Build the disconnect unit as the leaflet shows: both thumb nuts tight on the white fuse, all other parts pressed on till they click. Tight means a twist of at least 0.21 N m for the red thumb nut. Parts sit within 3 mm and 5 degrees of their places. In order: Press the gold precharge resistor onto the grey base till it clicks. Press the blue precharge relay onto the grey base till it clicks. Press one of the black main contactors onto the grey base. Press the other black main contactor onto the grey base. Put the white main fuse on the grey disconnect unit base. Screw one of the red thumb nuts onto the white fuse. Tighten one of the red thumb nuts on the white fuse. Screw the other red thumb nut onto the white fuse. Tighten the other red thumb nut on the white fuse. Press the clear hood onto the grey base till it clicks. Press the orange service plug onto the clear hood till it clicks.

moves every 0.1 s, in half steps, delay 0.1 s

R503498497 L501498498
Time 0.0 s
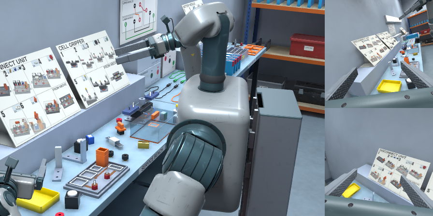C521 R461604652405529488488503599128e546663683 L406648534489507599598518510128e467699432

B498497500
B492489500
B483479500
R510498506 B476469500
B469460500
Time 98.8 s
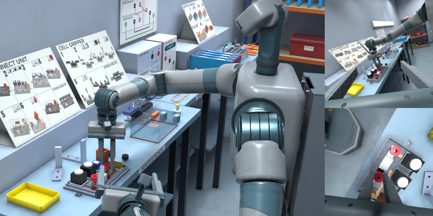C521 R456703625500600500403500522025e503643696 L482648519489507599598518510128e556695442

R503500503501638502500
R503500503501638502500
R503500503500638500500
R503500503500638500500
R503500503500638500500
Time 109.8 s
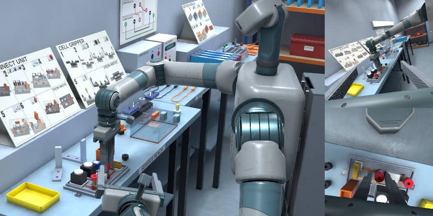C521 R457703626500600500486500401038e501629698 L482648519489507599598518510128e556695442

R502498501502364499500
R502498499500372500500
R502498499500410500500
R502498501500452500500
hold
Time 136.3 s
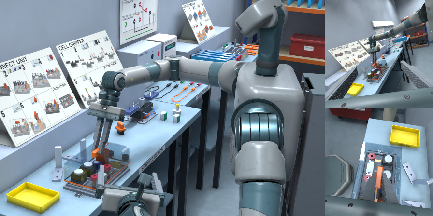C521 R448688627482590460409500541016e519630715 L482648519489507599598518510128e556695442

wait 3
R502494501
hold
hold
R502496501
hold
hold
R502502499498498501500
R502510499e497498497
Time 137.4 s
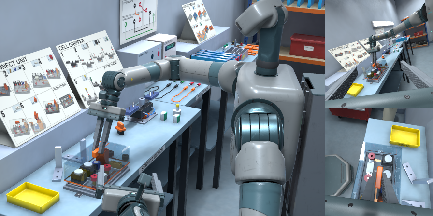C521 R447688627482590460409500541016e519630715 L482648519489507599598518510128e556695442

R502516499e499504498
R500520500
R502522499
R502522499
R502520501
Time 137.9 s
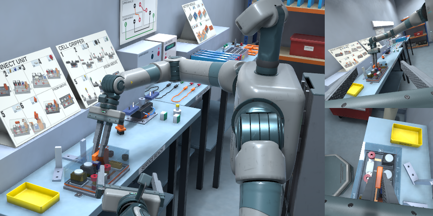C521 R447692627482589459408500540016e519632715 L482648519489507599598518510128e556695442

R502522501
hold
R502520501
R502506501
R502494501
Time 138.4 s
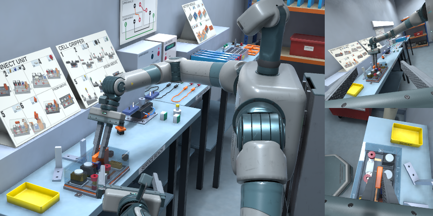C521 R447693627482589459408500540016e520632715 L482648519489507599598518510128e556695442

R502490501
hold
hold
hold
hold
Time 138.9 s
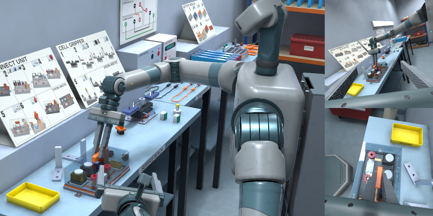C521 R447693627482589459408500540016e520632715 L482648519489507599598518510128e556695442

R501492502502500499516
hold
hold
hold
R503496503
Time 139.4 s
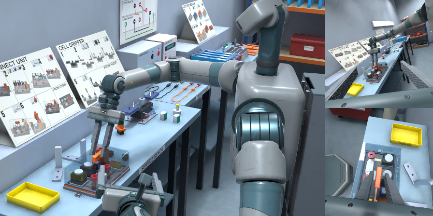C521 R447692627482589459408500540032e519631715 L482648519489507599598518510128e556695442

R506472515501508498500
R507448533504520493500
R510442568507540488500
R513454600510556483500
R516474626512566482500e547462535
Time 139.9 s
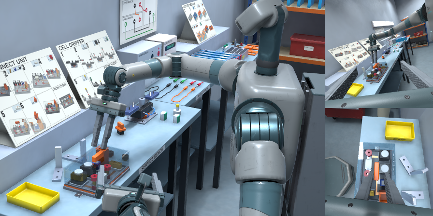C521 R448684637480592466418504558032e523626719 L482648519489507599598518510128e556695442

R518490634512570484500e551470534
R517498636513572486500e555474535
R519500638513574488500
R517498638512574491500
R517498638513574494500
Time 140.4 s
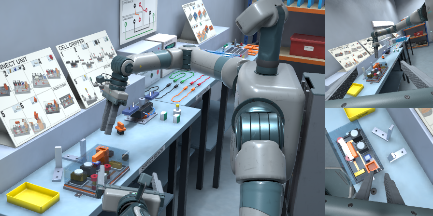C521 R452682666477596486461504592032e535620726 L482648519489507599598518510128e556695442

R517500638512574497500
R518500636513574501500
R518498636511572503500
R518498636510572508500e548494518
R517496638511572509500e546492516
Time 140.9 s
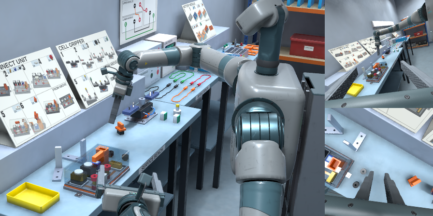C521 R455683697475597507515496599032e547619731 L482648519489507599598518510128e556695442

R517498638511574511500e541494514
R518502636511572516500e541502512
R517510632511572518500e538508510
R517538616510570522500e529514507
R514564596510568522500
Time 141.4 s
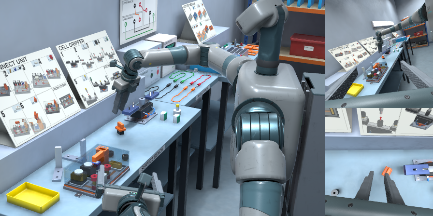C521 R458685726474592528565495576032e556619734 L482648519489507599598518510128e556695442

R509578562510554520500
R505572534506538515500
R501548510505520509500
hold
hold
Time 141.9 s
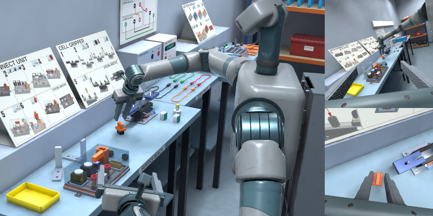C521 R459698734474588539584500555032e556624734 L482648520489507599598518510128e556695442

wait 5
R501498498
hold
hold
R503516497
R505532496
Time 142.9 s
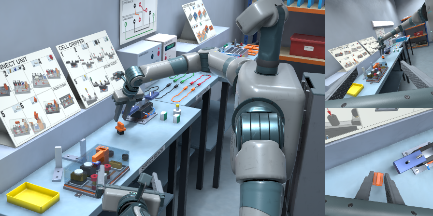C521 R459699734474588539584500555032e556624734 L482648519489507599598518510128e556695442

R505542496
R503538497
R501524498
hold
hold
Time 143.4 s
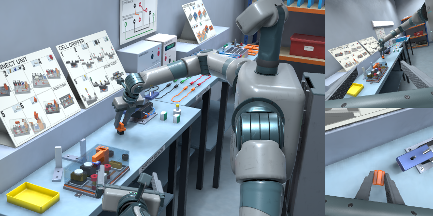C521 R459706734474588539584500555032e555627733 L482648519489507599598518510128e556695442

hold
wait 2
R502496499500500500468
hold
hold
R502498499
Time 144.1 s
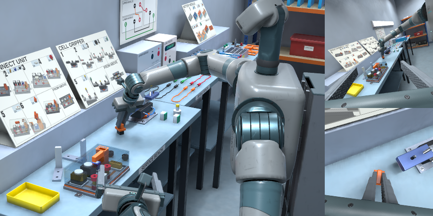C521 R459706734474588539584500555013e555627733 L482648519489507599598518510128e556695442

R501480498
R501448496
R499412482501496502500
R496390462500490500500
R493390436500482500500e490464501
R490404411500478500500
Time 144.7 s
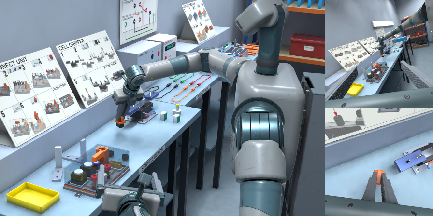C521 R459692730472588538582500558013e556622734 L482648520489507599598518510128e556695442

R486428390500476500500
R485454376500476500500
R483474368499476498500
R483488364500474500500
R483494362500474500500e429500474
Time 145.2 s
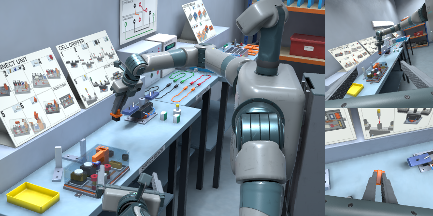C521 R455679705466588533570500571013e546620731 L482648519489507599598518510128e556695442

R485498361498474501500
R485498361498476501500
R485500363498476499500
R483502362500476500500
R483504364500474500500
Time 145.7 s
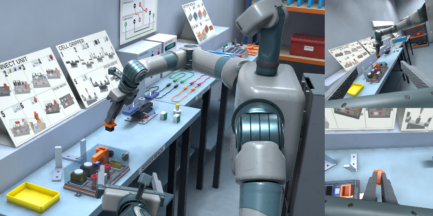C521 R452679678461588527557501582013e533621725 L482648519489507599598518510128e556695442

R486508373500476500500e419512445
R490516397500478500500e438510457
R493516429500482500500
R498512463
hold
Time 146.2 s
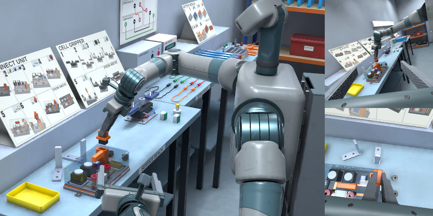C521 R449682652457588520541500591013e516624714 L482648519489507599598518510128e556695442

hold
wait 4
R502498501
hold
hold
R501504502
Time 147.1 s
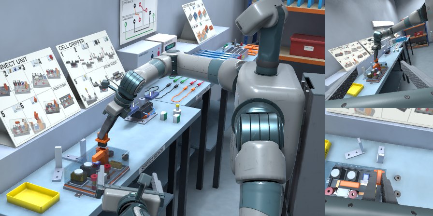C521 R448683651457588519540500592013e516624714 L482648519489507599598518510128e556695442

R500510500
R500518500
R502522499
R502524499
R502524499
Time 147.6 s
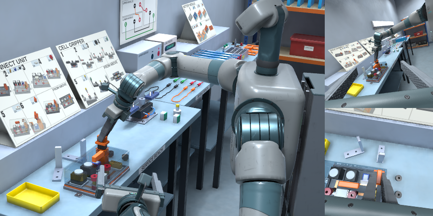C521 R448687651457588519540500592013e516627714 L482648519489507599598518510128e556695442

R502522499
R502524501
R502520501
R502518501
R502520501
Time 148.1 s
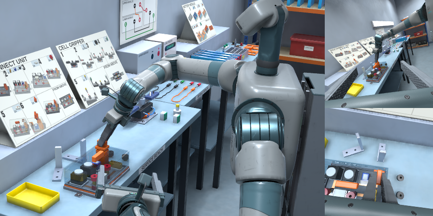C521 R448690651456588519540500592013e517629713 L482648519489507599598518510128e556695442

R502524501
R501524504
R501522504
R503510503
R503496503
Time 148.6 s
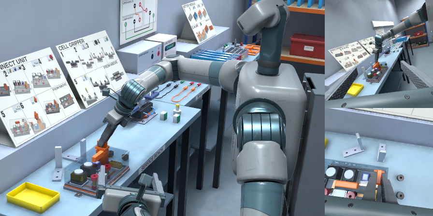C521 R448691651456588519540500591013e517630713 L482648519489507599598518510128e556695442

R503494503
hold
hold
hold
hold
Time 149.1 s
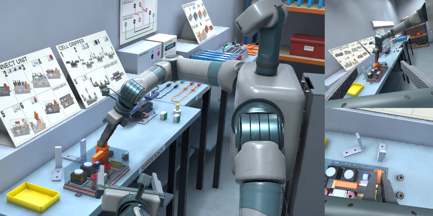C521 R448691651456588519540500591013e517629713 L482648519489507599598518510128e556695442

R502494501498500499531
hold
hold
hold
hold
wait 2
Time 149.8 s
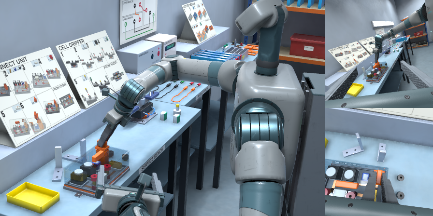C521 R448690651456588519540501591044e517629714 L482648519489507599598518510128e556695442

R502498501
R502494501
R502470501e496478499
R504440499
R510412499
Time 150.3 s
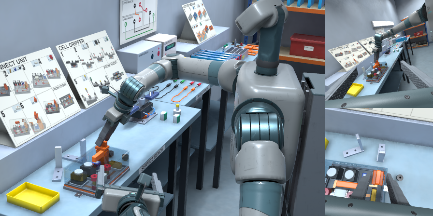C521 R448686651457588518540501591044e517626714 L482648519489507599598518510128e556695442

R524398498
R548402493
R568416492
R574438490e508458506
R564456493e508466506
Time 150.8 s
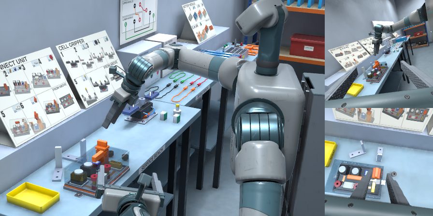C521 R458667650456588518540501592044e518616716 L482648519489507599598518510128e556695442

R542476495e502480501
hold
hold
hold
R502498501
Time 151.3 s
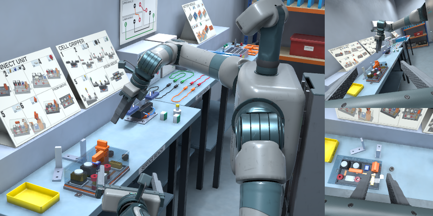C521 R463664649457588518540501591044e519614716 L482648519489507599598518510128e556695442

hold
hold
hold
hold
hold
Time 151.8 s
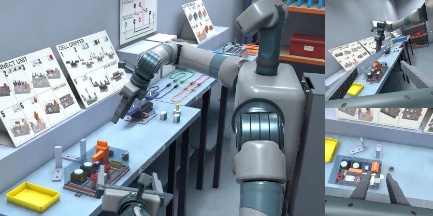C521 R463664649457588518540501591044e519614717 L482648519489507599598518510128e556695442

hold
hold
hold
hold
hold
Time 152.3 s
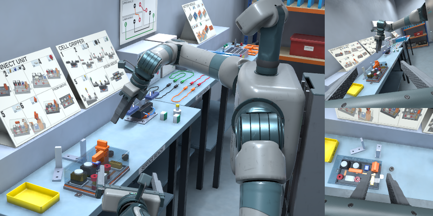C521 R463664649457588518540501591044e519614717 L482648519489507599598518510128e556695442

done
